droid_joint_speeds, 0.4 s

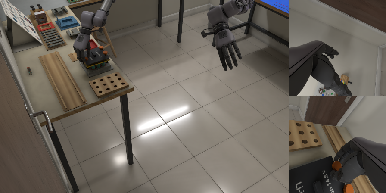R joints -20 26 90 19 -33 9, 349 -446 898, 0 -1 -100, 100 -9 0, 27, tips 15 26 124, 22 68 125, 5 68 126, -11 40 65, -27 37 59. L joints -10 20 122 159 57 -169, 480 332 1119, 34 53 -78, -92 2 -39, 96, tips 15 12 123, 26 -105 124, 5 -106 125, -16 -106 122, -40 -102 103. Torso joints 699. Base. Camera 1427 305 1778, -68 -25 -69, -32 95 -2

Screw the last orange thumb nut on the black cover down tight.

[0.27, 0.41, -0.25, 1.94, -0.55, -2.62, 0.72, 0.000, 0.000, 0.000, 0.000, 0.000, 0.000, 0.000, 0.000, 0.000, 0.000, 0.000, 0.000, 0.000, 0.000, 0.000, 0.00, 0.00, 0.00, 0.00, 0.00, 0.00, 0.00, 0.000, 0.000, 0.000, 0.000, 0.000, 0.000, 0.000, 0.000, 0.000, 0.000, 0.000, 0.000, 0.000, 0.000, 0.000, 0.000, 0.000, 0.000, 0.000]
